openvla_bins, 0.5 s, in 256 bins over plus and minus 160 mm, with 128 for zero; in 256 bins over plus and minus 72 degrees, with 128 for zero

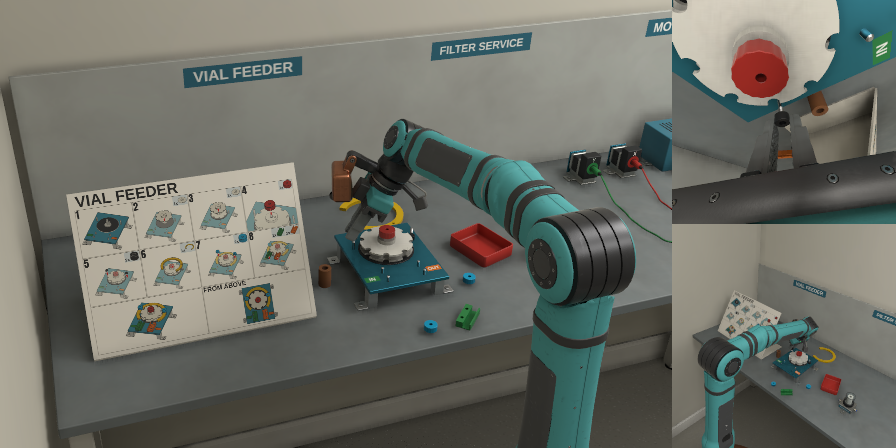R 33 15 1709, -49 75 45, 4 53 -85, 15. Camera 1012, 2 -85 -53

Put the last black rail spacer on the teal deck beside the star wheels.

128 136 132 128 128 128 0
